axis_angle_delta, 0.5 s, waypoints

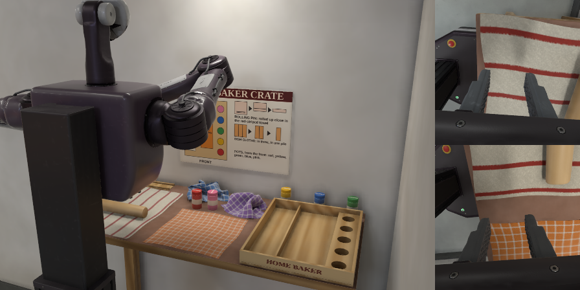R 257 63 141, 0 0 -100, 100 -1 0, 40. L 233 321 52, 0 0 -100, 100 -2 0, 40. Base. Camera -828 -661 672, 89 35 -28, 37 -93 0

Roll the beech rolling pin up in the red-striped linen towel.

right position: -1.5 3.3 -4.9; rotation: 0.87 -0.50 0.03 0.2; gripper: 4.0
left position: 0.0 -0.1 0.0; rotation: 0.96 -0.25 -0.10 0.2
base: 0.0 -0.1 0.0
